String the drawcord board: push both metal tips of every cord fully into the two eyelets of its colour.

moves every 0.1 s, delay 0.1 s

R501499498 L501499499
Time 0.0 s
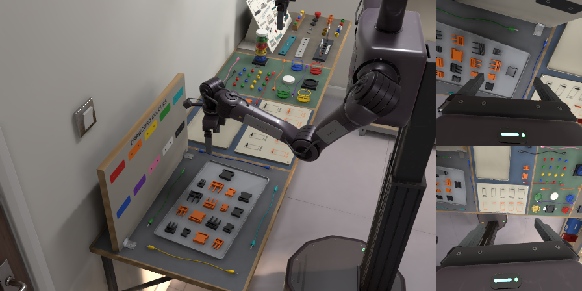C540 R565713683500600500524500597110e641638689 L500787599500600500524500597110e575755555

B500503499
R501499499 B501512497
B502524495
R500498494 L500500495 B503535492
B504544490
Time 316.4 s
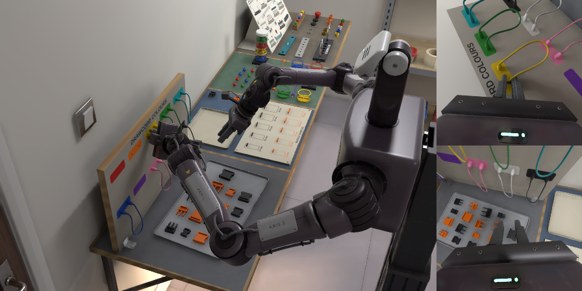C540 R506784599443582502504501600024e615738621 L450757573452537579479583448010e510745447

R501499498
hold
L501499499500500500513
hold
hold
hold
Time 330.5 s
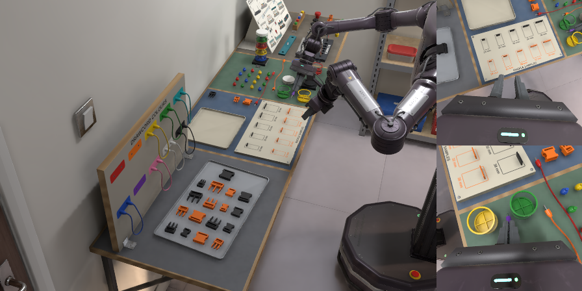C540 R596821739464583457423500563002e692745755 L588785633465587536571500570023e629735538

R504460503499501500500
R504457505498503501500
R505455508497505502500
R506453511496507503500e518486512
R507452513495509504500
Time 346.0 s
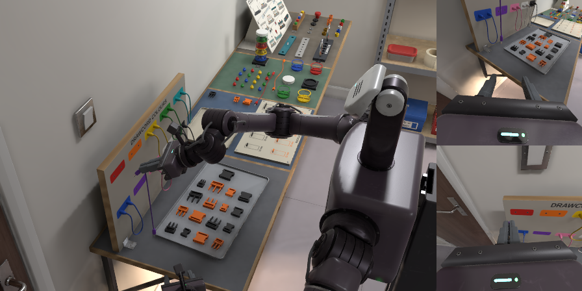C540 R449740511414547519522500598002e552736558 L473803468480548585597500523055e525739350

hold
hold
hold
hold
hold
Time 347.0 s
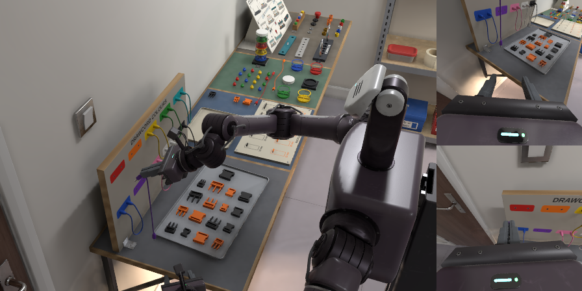C540 R450747511415549519522500598002e553737559 L473803468480548585597500523055e525739350

R509528498499500496500e505507502
R515529495499500497500e507510502
R521529493499500497500e509513502
R526530492499500496500e509514501
R529531491499500496500
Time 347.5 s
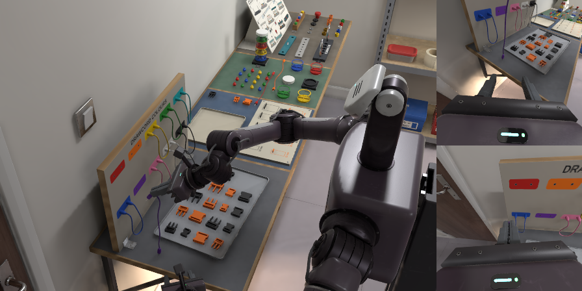C540 R459764507419555518522500598002e558744560 L473803468480548585597500523055e525739350

R529531490499500496500
R529531489499501496500
R530530489500501496500
R530530490500500496500
R529530490499500497500e508503506
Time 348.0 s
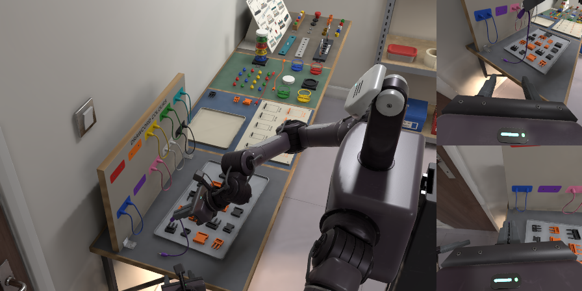C540 R474781501423561518522499597002e564753559 L473803468480548585597500523055e525739350

R529531490499500497500e507500506
R529530490499500496500e505502504
R530531490499500496500
R530531490499500496500
R529531490499500496500
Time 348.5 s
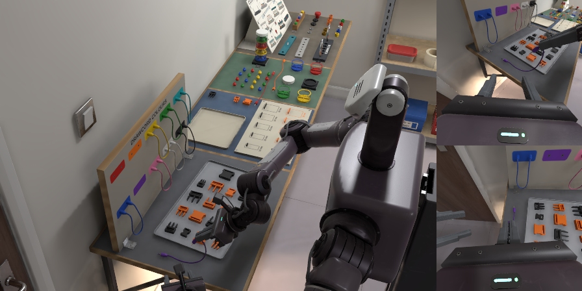C540 R490799495428567517522500597002e567753562 L473803468480548585597500523055e525739350

R529530489499500496500
R529530490499499496500
R529530490499499496500
R527529490499500497500
R523525492499500498500
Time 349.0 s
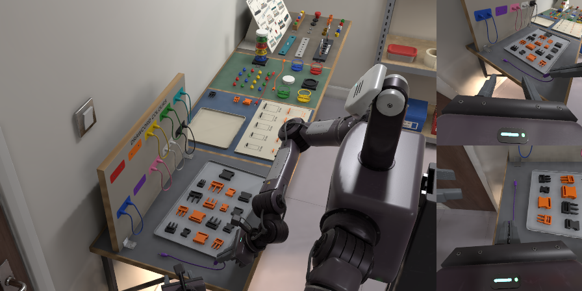C540 R505816489432572515522500598002e565752561 L473803468480548585597500523055e525739350

R518521494500500498500
R513517496
R510513498
R506508499
R504505499500500500522
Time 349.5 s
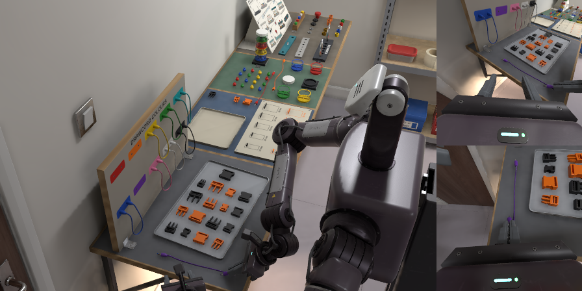C540 R511824486434573515522500598002e560750558 L473803468480548585597500523055e525739350

hold
hold
R501500501
hold
hold
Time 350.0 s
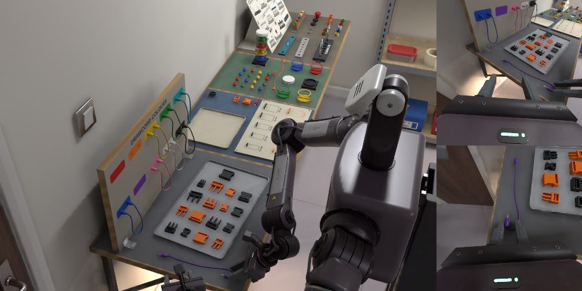C540 R511825486434573516522499597024e560750558 L473803468480548585597500523055e525739350

R501498500
R502494500
R503488500
R503481500
R499475501499500499500
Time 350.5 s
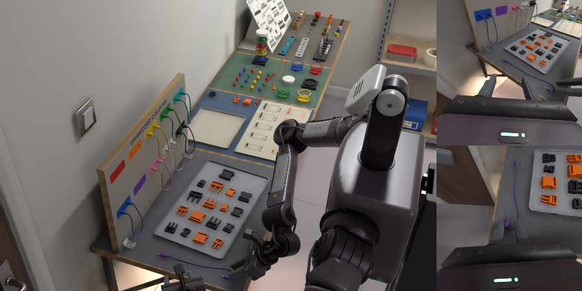C540 R512820486434573515522500598024e564753559 L473803468480548585597500523055e525739350

R488478506499502499500
R476484511500503498500e520523495
R464491514499504497500e513522488
R457496517499504496500e505517485
R455498518499505496500e496512483
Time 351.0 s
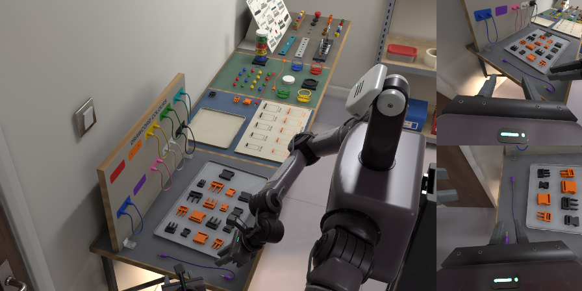C540 R497813492439577518527500596024e574764556 L473803468480548585597500523055e525739350

R455498518498505496500e489506481
R455497518498505496500e482501482
R455497517499504496500
R456497516499504497500
R460497516499504497500
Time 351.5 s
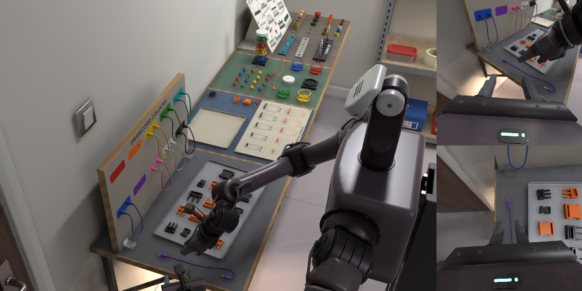C540 R471813502447583520536500593024e564765546 L473803468480548585597500523055e525739350

R472497512499503498500
R483497507499502499500
R492498504
hold
R501499501
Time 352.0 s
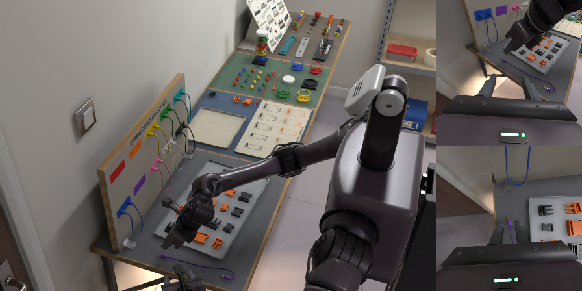C540 R462812506450584521539500592024e559762543 L473803468480548585597500523055e525739350

hold
hold
hold
hold
hold
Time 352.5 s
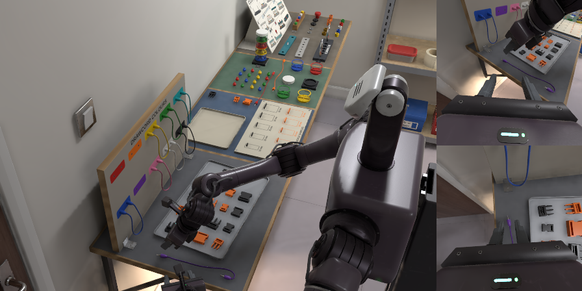C540 R462812506450584521539500592024e559762543 L473803468480548585597500523055e525739350

hold
hold
hold
hold
hold
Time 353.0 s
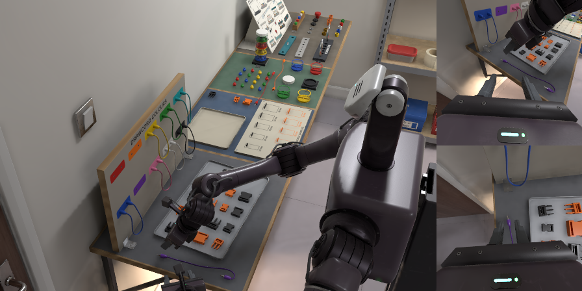C540 R462812506450584521539500592024e559762543 L473803468480548585597500523055e525739350

hold
hold
hold
hold
R500503501500498500500
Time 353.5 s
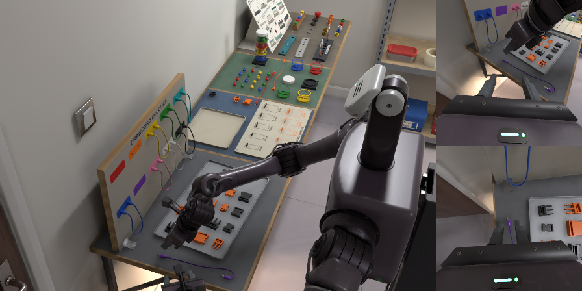C540 R462812506450584521539500592024e559762543 L473803468480548585597500523055e525739350

R499508501500496500500
R498515501500492500500
R497520501500489500500
R497522503499489500500e498491510
R498521502499490500500
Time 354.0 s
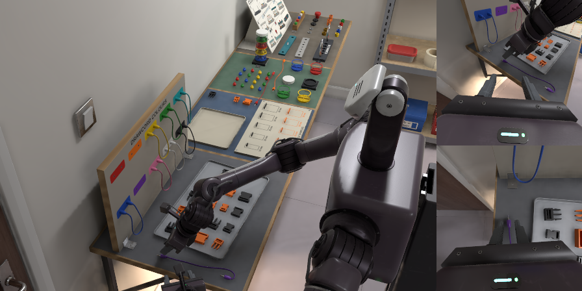C540 R460822506448584513524500597024e559759547 L473803468480548585597500523055e525739350

R499517502500494501500
R501513500500497501500
R501508500
R501504500
hold
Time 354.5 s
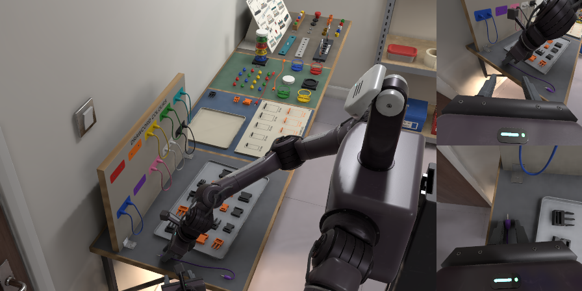C540 R459828507447584510518500598024e559758548 L473803468480548585597500523055e525739350

R502500500
R502500500500500500476
hold
hold
hold
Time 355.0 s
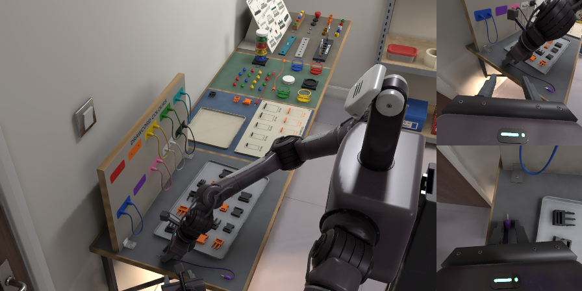C540 R459828507447584510518500598023e559759548 L473803468480548585597500523055e525739350

hold
hold
R501499500
R501494500
R503486500
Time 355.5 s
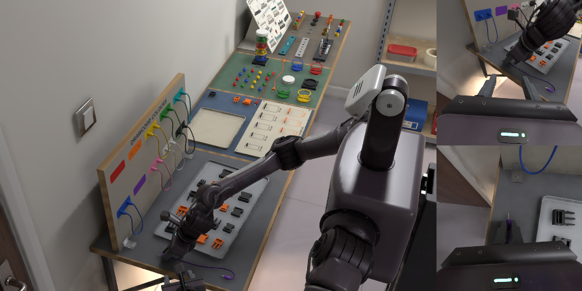C540 R460828507447584510518500598010e559759548 L473803468480548585597500523055e525739350

R505474500
R508464500500499501500e501495507
R511457499500497504500
R514453497501496506500
R517451496501495509500
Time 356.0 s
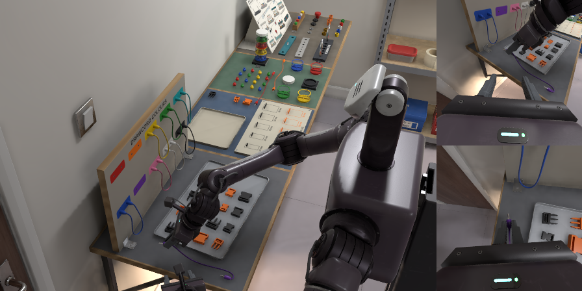C540 R464808506442581508514500599010e563757554 L473803468480548585597500523055e525739350

R519449496501494510500e511493519
R520449496501494511500
R519449495501494511500
R519449494500493511500
R519449495500493511500e509491515
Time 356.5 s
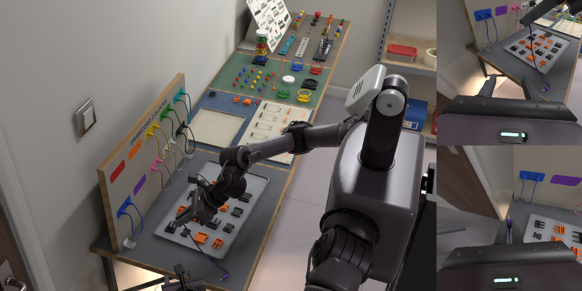C540 R474780502426567501502500600010e570754563 L473803468480548585597500523055e525739350

R519449498500493511500e509487518
R517449502499492511500
R514450507499491510500
R512454511499490510500
R507466514498491508500
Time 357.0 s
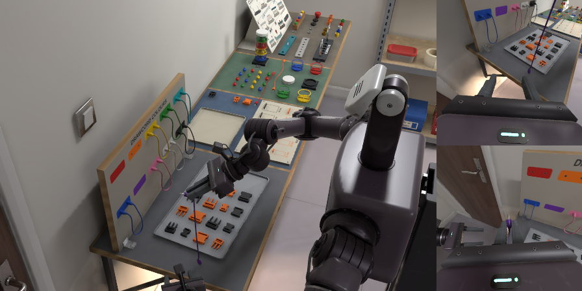C540 R482753504415551488486500599010e578747573 L473803468480548585597500523055e525739350

R501478516498492505500
R497488518499494503500
R494495520500495501500
R493499520500495500500
R493500519500495500500 L501500501
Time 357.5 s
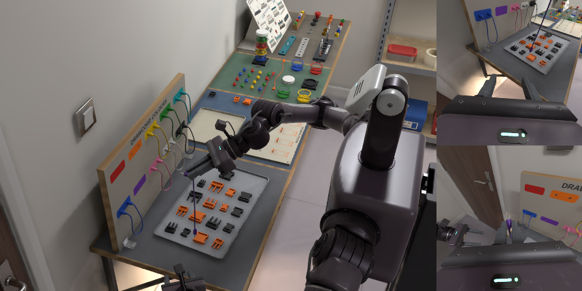C540 R480747514415547477474500597010e590743579 L473803468480548585597500523055e525739350

R494500518500496500500 L503501507498500499500
R494499517500496500500 L504502515497500499500
R495499514500497500500 L506503528495500499500
R497499510500498501500 L508506538492500498500
L509506543490499497500
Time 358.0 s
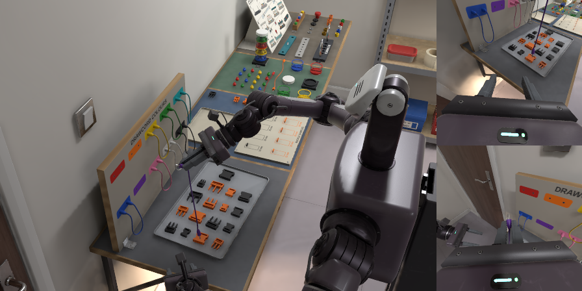C540 R477747522416547471468500595010e594741581 L475805480481555581597500523055e521747358

R501500502500500500500 L510506545490499497500e477523540
L510506546490499498500
L510507545490499498500
L509507543491499497500
L509506539492500497500
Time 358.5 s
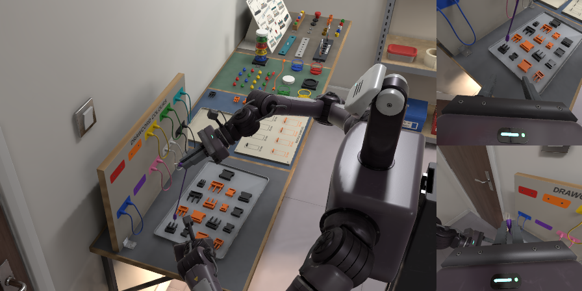C540 R477747523417547471468500595010e594741581 L480809505483570569597499525055e510758383

L507503529494500499500
L505501518496499499500
L503500508
L501500502499500500500
hold
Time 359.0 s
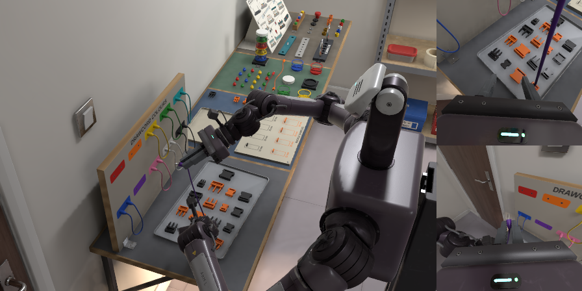C540 R477747523416547471468500595010e594741581 L483811514483575564597500526055e507760395

hold
hold
hold
hold
R501499498
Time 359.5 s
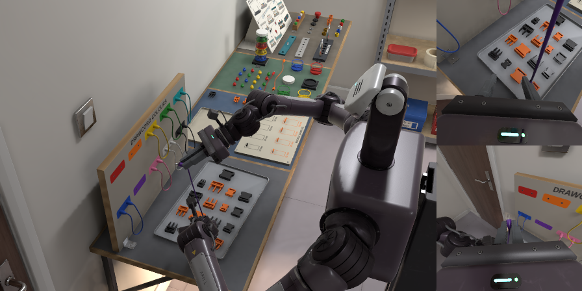C540 R477747523417547471468500595010e594741581 L482811514483575563597500525055e507760395

R500499497 L501499498
hold
hold
hold
hold
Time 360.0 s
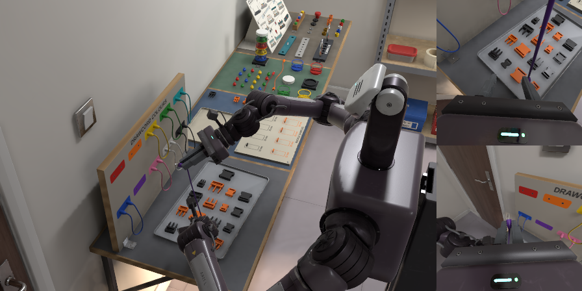C540 R477747522417547471468500595010e593741581 L482811514483575564597500525055e507760395

hold
hold
hold
hold
hold
